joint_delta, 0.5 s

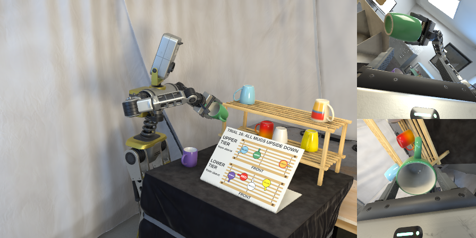R joints 108 58 -92 104 -47 46 70, 481 -101 300, 28 83 -48, -39 -36 -85, 85. L joints 34 47 -49 136 15 -10 -102, 380 -4 256, 44 -87 22, -79 -26 55, 106. Torso joints 458. Base. Camera 1241 -1745 784, -49 82 -29, 85 52 3

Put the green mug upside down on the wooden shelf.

R227549754441874488051490 L686241548453564103632500 B500500500
